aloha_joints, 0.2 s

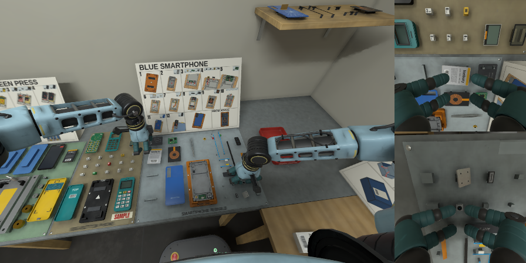R joints 89 60 -125 124 68 -62 -19, 346 -226 1, 0 0 -100, 1 100 0, 12, tips 19 -14 109, 19 14 109, -19 14 109, -19 -14 109. L joints 93 34 -112 87 -86 70 51, 512 157 75, 0 0 -100, 100 -2 0, 31, tips 19 23 109, 19 -24 109, -19 -24 109, -19 24 109. Torso joints 689. Base. Head -8 50. Camera 130 -11 601, 64 -8 -77, -13 -99 0
[1.632, 0.590, -1.956, 1.525, -1.501, 1.222, 0.897, 0.27, 0.019, 0.023, 0.109, 0.019, -0.024, 0.109, -0.019, -0.024, 0.109, -0.019, 0.024, 0.109, 1.561, 1.049, -2.176, 2.165, 1.185, -1.076, -0.338, 0.10, 0.019, -0.014, 0.109, 0.019, 0.014, 0.109, -0.019, 0.014, 0.109, -0.019, -0.014, 0.109, 0.689, 0.000, 0.000, 0.000, -0.131, 0.872]

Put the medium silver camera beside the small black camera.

[1.632, 0.589, -1.956, 1.525, -1.501, 1.222, 0.897, 0.27, 0.019, 0.023, 0.109, 0.019, -0.024, 0.109, -0.019, -0.024, 0.109, -0.019, 0.024, 0.109, 1.561, 1.049, -2.176, 2.165, 1.185, -1.076, -0.339, 0.02, 0.019, -0.009, 0.109, 0.019, 0.009, 0.109, -0.019, 0.009, 0.109, -0.019, -0.009, 0.109, 0.689, 0.000, 0.000, 0.000, -0.131, 0.872]
